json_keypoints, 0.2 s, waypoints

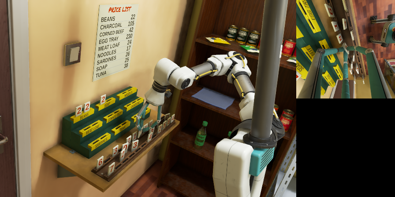R 531 -77 85, 17 8 -98, -80 59 -9, 4, tips 0 -8 199, 10 5 199, -6 3 199. Base. Camera -80 733 711, 54 -72 -43, -74 -65 17
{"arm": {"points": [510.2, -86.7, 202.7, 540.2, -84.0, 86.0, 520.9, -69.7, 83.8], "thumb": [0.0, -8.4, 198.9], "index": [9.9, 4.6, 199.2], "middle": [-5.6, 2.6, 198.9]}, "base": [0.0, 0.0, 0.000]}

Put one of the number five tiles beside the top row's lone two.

{"arm": {"points": [587.4, -74.8, 274.4, 611.9, -76.3, 156.3, 594.7, -61.0, 154.8], "thumb": [0.0, 3.4, 194.3], "index": [-7.8, -4.2, 191.4], "middle": [10.9, -6.0, 191.3]}, "base": [-0.1, 0.8, 0.000]}
